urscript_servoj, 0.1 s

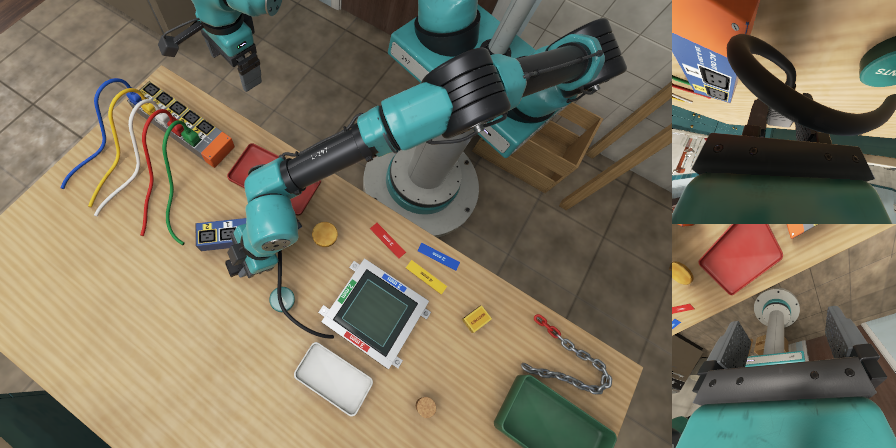R joints -14 32 88 -21 66 24, 655 -207 282, 0 0 -100, 0 -100 0, 94. L joints -14 67 60 -24 35 -166, 870 48 68, 39 -18 -90, 25 96 -8, 33. Camera 885 317 895, -25 -24 -94, -75 66 4
servoj([-0.2461, 0.5640, 1.5340, -0.3712, 1.1591, 0.4160]) # right
rq_move(0) # right
servoj([-0.2491, 1.1630, 1.0453, -0.4206, 0.6147, -2.8977]) # left
rq_move(165) # left

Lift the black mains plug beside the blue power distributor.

servoj([-0.2731, 1.0915, 1.0703, -0.4283, 0.6678, -2.8107]) # left
rq_move(192) # left
